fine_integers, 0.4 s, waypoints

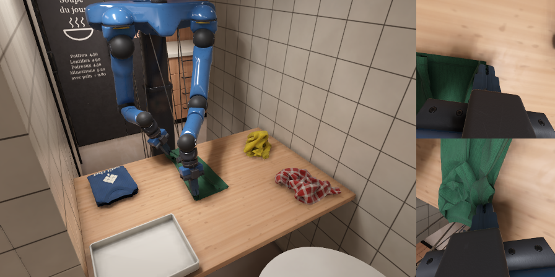R 305 -108 72, 7 42 -90, 43 -83 -35, 3. L 606 -100 43, 31 0 -95, 0 -100 0, 3. Base. Camera 1377 -459 829, -75 41 -52, 47 88 1
30498,-10817,7246,-26570,-5869,-2317,315,60623,-10030,4259,31011,11,4941,327,0,0,0

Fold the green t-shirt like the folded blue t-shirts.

30495,-7769,5214,-25404,-5637,-2891,0,60691,-8398,3351,31006,24,4949,328,4,-3,-2
